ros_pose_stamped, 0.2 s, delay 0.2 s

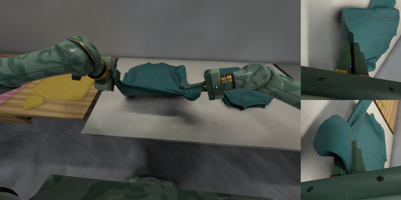R 495 -138 165, 21 81 -55, 44 42 79, 5. L 491 177 184, 51 -9 -85, 86 0 52, 4. Base. Camera 166 6 487, 62 5 -78, 8 -100 0
right_pose: {position: {x: 0.4951, y: -0.1375, z: 0.1646}, orientation: {x: -0.251, y: -0.844, z: -0.474, w: 0.019}}
right_gripper: {position: 0.0054}
left_pose: {position: {x: 0.4911, y: 0.1766, z: 0.1838}, orientation: {x: 0.688, y: 0.673, z: 0.157, w: 0.221}}
left_gripper: {position: 0.0038}
base: {forward: 0.0000, left: 0.0000, turn_left: 0.000}

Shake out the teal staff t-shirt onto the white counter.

right_pose: {position: {x: 0.4576, y: -0.1417, z: 0.1238}, orientation: {x: -0.162, y: -0.884, z: -0.438, w: -0.004}}
right_gripper: {position: 0.0000}
left_pose: {position: {x: 0.4549, y: 0.1784, z: 0.1429}, orientation: {x: 0.690, y: 0.685, z: 0.133, w: 0.194}}
left_gripper: {position: 0.0003}
base: {forward: -0.0001, left: 0.0000, turn_left: 0.000}
